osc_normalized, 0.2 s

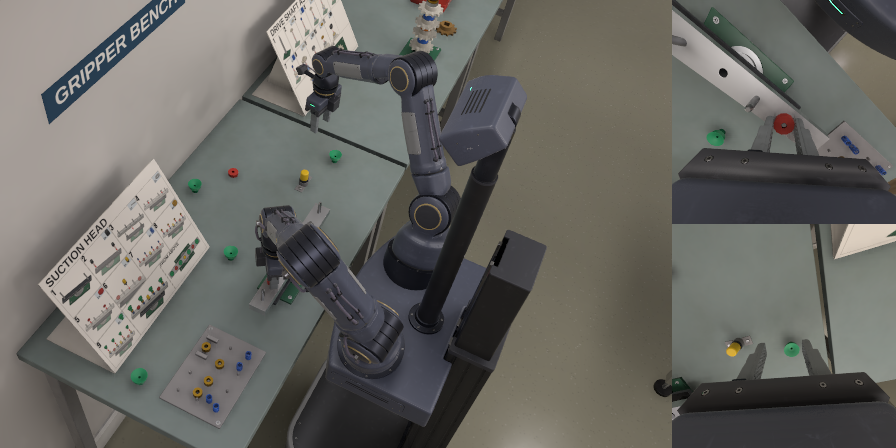R 481 -422 132, 0 -1 -100, -16 -99 1, 51. L 348 108 105, 0 0 -100, -59 81 0, 29. Base. Camera -67 1016 1571, 19 -60 -77, -90 -43 12

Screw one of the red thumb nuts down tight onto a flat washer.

[0.000, 0.000, 0.000, 0.000, 0.000, 0.000, 0.07, 0.000, 0.000, 0.000, -0.001, 0.001, -0.652, 0.66, 0.000, 0.000, 0.000]
